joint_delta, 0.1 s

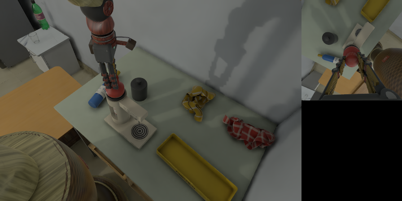R joints -12 -3 33 111 0 39 -119, 453 95 290, 0 0 -100, -76 -65 0, 39. Torso joints 297. Camera 219 -325 801, 42 40 -81, 71 -71 2

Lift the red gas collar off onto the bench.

R498496500502494499216491
